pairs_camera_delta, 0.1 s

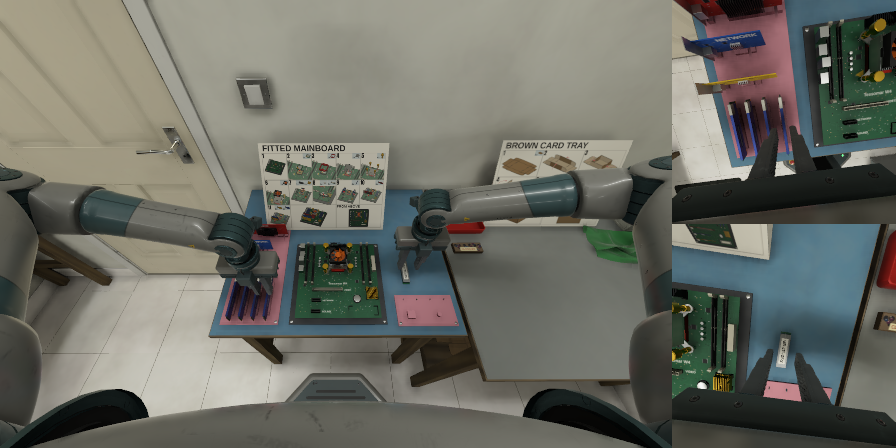R 222 124 748, 0 61 79, 100 1 -1, 40. L -200 181 675, 0 62 79, 100 -1 0, 22. Base. Head 0 52. Camera 721, 0 -61 -79

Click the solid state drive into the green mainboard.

R: position x=+0 y=+6 z=+8 | L: position x=+0 y=+0 z=+0
